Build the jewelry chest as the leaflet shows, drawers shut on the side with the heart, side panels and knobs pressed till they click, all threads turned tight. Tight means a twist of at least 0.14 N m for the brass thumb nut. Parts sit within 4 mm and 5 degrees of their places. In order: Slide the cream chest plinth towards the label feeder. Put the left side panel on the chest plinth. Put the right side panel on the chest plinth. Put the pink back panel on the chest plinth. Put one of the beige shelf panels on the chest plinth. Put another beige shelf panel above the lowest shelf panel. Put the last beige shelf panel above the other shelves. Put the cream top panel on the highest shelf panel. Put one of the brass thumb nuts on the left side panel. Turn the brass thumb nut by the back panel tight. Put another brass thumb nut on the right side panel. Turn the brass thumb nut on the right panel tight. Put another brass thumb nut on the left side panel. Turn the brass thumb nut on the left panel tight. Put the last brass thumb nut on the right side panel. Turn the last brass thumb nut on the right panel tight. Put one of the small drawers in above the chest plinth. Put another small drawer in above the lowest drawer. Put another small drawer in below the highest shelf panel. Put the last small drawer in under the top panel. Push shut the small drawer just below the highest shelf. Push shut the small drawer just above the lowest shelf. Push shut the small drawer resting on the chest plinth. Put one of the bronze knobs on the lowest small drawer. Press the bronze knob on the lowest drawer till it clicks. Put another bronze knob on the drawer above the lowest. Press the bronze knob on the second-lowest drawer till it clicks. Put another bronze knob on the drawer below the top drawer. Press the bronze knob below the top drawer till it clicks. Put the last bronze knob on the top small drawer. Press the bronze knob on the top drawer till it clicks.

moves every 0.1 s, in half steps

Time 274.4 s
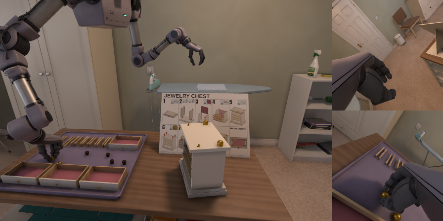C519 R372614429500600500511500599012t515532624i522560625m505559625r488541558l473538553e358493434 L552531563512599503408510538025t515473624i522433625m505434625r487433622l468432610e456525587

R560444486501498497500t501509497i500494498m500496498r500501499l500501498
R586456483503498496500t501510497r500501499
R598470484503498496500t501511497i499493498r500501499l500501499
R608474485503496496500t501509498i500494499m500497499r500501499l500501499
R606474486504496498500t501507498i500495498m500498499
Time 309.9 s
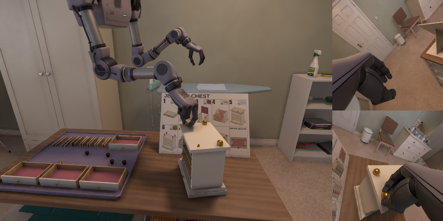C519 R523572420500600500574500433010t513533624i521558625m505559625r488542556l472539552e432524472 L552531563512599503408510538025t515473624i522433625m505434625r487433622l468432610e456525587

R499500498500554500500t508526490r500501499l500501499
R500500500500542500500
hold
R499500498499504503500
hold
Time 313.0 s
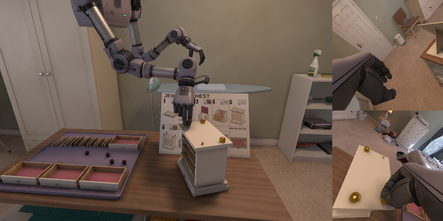C519 R523570419500600499480499402000t522547620i521555626m505551623r488543555l472540551e452517475 L552531563512599503408510538025t515473624i522433625m505434625r487433622l468432610e456525587

R498484505i499484494
R501480506
R503484505t498514493
hold
Rt499515493i499483493m500499500
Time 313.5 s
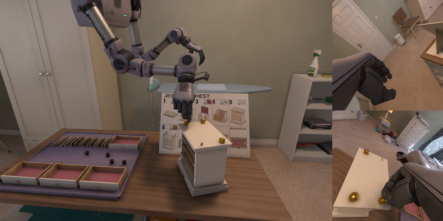C519 R523567420500600500480500402000t519548620i521555626m505544619r488543555l472540551e452517476 L552531563512599503408510538025t515473624i522433625m505434625r487433622l468432610e456525587

R500500500
R498500496
R482496475506494506500t498507497i499489496m500505502r500500502l500499501
R463494452513486511500t497490502i500503499m500516505r500498506l501498505
R437500443517480514500t496476504i501513500m500522505r500499507l500499506
R418510449519476515500t497476503i501513500m500517503r500500507l500500506
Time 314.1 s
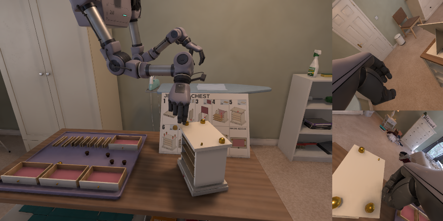C519 R515567412493600507488506401005t516539623i521559625m505558624r488541561l473538555e447519469 L552531563512599503408510538025t515473624i522433625m505434625r487433622l468432610e456525587

R406518455523474513500i501512500m500512501r500499505l500499504
R405520458525474512500r500499504
R409520465523472508500t500499500r500499502
R410522471523472506500
R412522475523472501500m500501500
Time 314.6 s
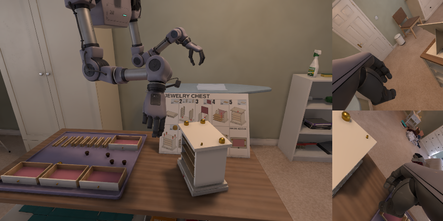C519 R490572403480595524512526404032t515523624i523571626m505570625r489540566l473537559e424524454 L552531563512599503408510538025t515473624i522433625m505434625r487433622l468432610e456525587

R415522473522470499500
R416522475521468498500i500499500
R421522479520470496500
R423522483519470492500
R421522484518470491500
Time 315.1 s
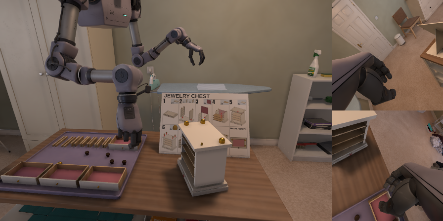C519 R468578398474590535538542418032t515523624i523570626m505571625r489540566l473537559e397517436 L552531563512599503408510538025t515473624i522433625m505434625r487433622l468432610e457525587

R423522484518470488500
R426520485517470486500
R426520485515470485500
R427522487514470483500
R425522488513468482500
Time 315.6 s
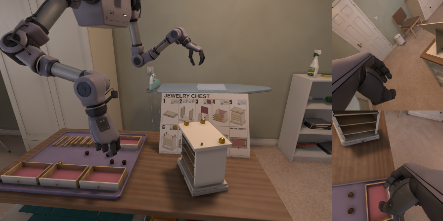C519 R449583394474588540564547439032t515523624i523570626m505571625r489540566l473537559e375497420 L552531563512599503408510538025t515473624i522433625m505434625r487433622l468432610e456525587

R425522488511468483500
R425522488510470481500
R426522490509472479500
R425522491507472478500
R423524492504472478500
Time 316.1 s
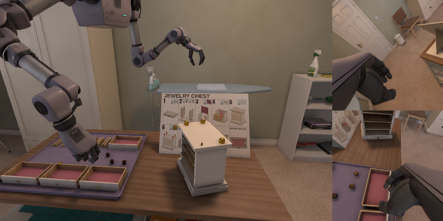C519 R429589392478589541586538465032t515523624i523570626m505571625r489540566l473537559e368481411 L552531563512599503408510538025t515473624i522433625m505434625r487433622l468432610e456525587

R418524494501472477500
R418524496501472477500
R415526498498470476500
R416526500496472475500
R412526504493472474500
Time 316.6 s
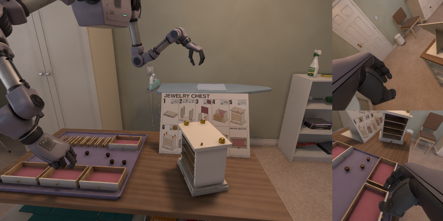C519 R407596391488593535598517488032t515523624i523570626m505571625r489540566l473537559e367478410 L552531563512599503408510538025t515473624i522433625m505434625r487433622l468432610e456525587

R411528507489472476500
R407532513486474478500
R405534522481474481500
R412534531476474485500
R422534544474476489500
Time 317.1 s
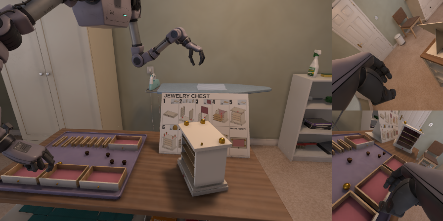C519 R384604395499598518599499511032t515523624i523570626m505571625r489540566l473537559e366488418 L552531563512599503408510538025t515473624i522433625m505434625r487433622l468432610e456525587

R453528561472476495500
R484520572472478499500
R502508551482486501500
R502502521493494499500
hold
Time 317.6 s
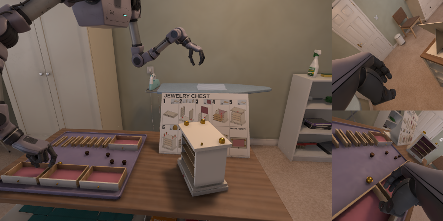C519 R378609407500600500597500525032t515523624i523570625m505571625r489540566l473537559e358485424 L552531563512599503408510538025t515473624i522433625m505434625r487433622l468432610e456525587

R499498498500500500500
R500500500
hold
B501500499
B507502492
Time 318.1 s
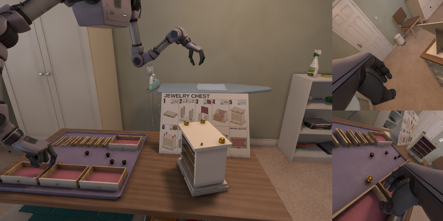C519 R378609407500600500597500525032t515523624i523570625m505571625r489540566l473537559e358485424 L552531563512599503408510538025t515473624i522433625m505434625r487433622l468432610e457525587

B519506478
B534509460
B546512446
B554514436
B558515431
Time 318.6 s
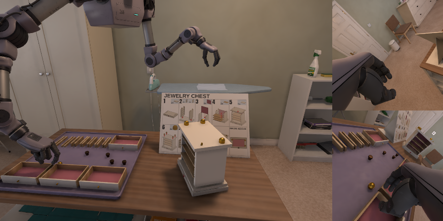C519 R379609413500600500599500510032t515523624i523570625m505571625r489540566l473537559e363485434 L575531541512599501415510551025t515473624i522433625m505434625r487433622l468432610e484525579

B557514432
B552513438
B544511448
B530508464
B516505480
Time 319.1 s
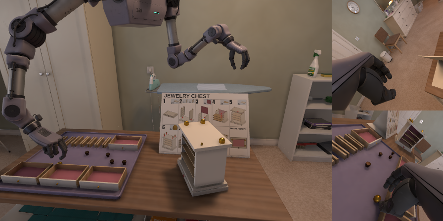C519 R384609421501600500599499490032t515523624i523570625m505571625r489540566l473537559e371485445 L602530507512599499427510568025t515473624i522433625m505434625r487433622l468432610e520525562

hold
hold
hold
hold
hold
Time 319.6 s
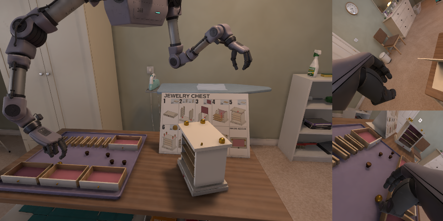C519 R383609422500600500599500489032t515523624i523570625m505571625r489540566l473537559e371485446 L602531505512599498428510569025t515473624i522433625m505434625r487433622l468432610e521525562

hold
R503504501
R504508500
hold
hold
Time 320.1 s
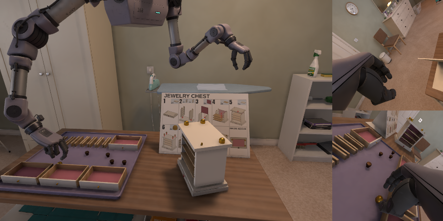C519 R384610422500600500599500489032t515523624i523570625m505571625r489540566l473537559e372486446 L602531505512599498428510569025t515473624i522433625m505434625r487433622l468432610e521525562

hold
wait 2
R500514500
R501528497
R504534498
R502530499
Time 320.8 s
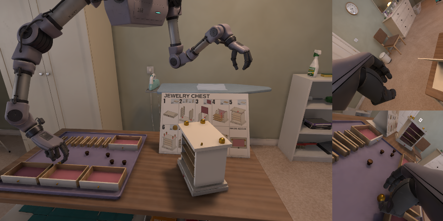C519 R384614422501600500599499489032t515523624i523570625m505571625r489540566l473537559e376492447 L602531505512599498428510569025t515473624i522433625m505434625r487433622l468432610e521525562

R498526501
R500518500
R500510500
hold
hold
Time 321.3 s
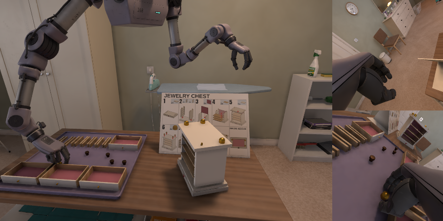C519 R384618422500600500599500489032t515523624i523570626m505571625r489540566l473537559e380497446 L602531505512599498428510569025t515473624i522433625m505434625r487433622l468432610e521525562

Rt500501500i500498500m500499500
Rt500504500i499494500m500495500
hold
Rt500504500i499493499m500495500
Rt500503500i499492499m500495500
Rt500503500i499493499m500495500
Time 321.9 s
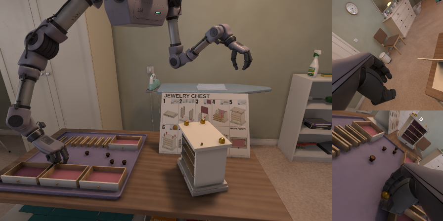C519 R384618422500600500599500489020t515528624i522563625m505564625r489540566l473537559e380497446 L602531505512599498428510569025t515473624i522433625m505434625r487433622l468432610e521525562

Rt500503500m500495500
Rt500504500i500496500m500495500
Rt500504500i500501500m500495500
Rt500499500m500495500
Rt500504499i500498499m500499499
